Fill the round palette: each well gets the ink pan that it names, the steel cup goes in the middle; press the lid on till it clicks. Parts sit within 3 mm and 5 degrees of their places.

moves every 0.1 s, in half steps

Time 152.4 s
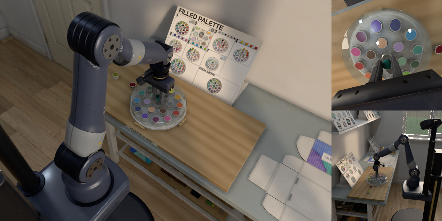C550 R502696431500600501419500559023e464586374

R500510497
R500514497
R501518498
R500522500
R500528500
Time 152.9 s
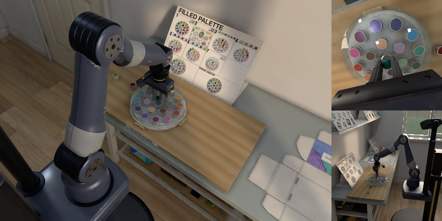C550 R502698431500600501419500558023e465587375

hold
hold
R500518497
R500508497
R500500497
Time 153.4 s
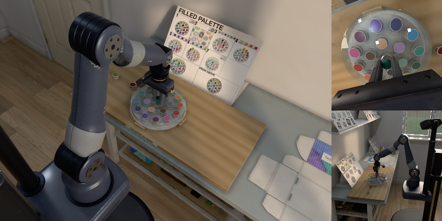C550 R502699431501600502419500558023e465587375

R500492497
hold
hold
R500494500
R500498500500500500517
hold
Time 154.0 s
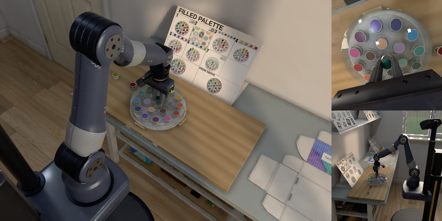C550 R502698431500600501419500559023e465587375

hold
hold
R500496497500500500520
R500480497
R500460500
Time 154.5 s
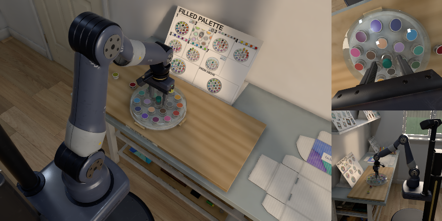C550 R502696431500600501419500559058e464586374

R498438499
R498420496
R490416484
R481418473
R470432458
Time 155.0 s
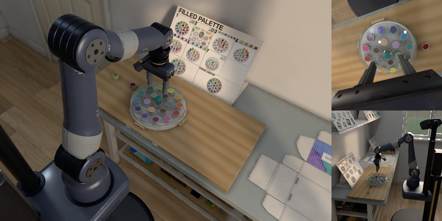C550 R500676428500600501419500559060e456582363

R462446446
R463458447
R473472458
R484486476
hold
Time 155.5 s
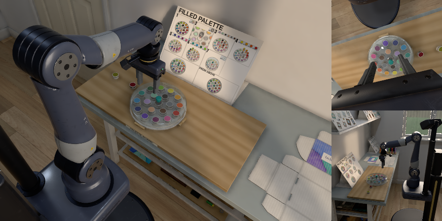C550 R492666416500600501419500559060e447580349

hold
hold
hold
hold
hold
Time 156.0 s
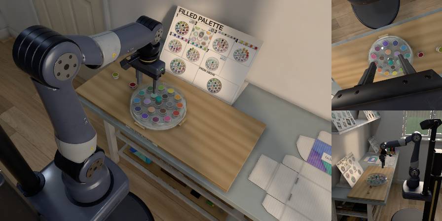C550 R492666416500600501419500559060e447580349

hold
hold
hold
hold
hold
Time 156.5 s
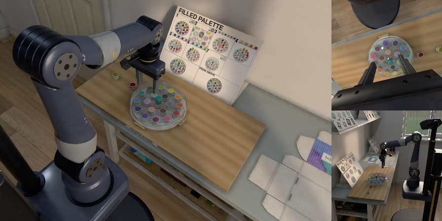C550 R492666416500600501419500559060e447580349

done
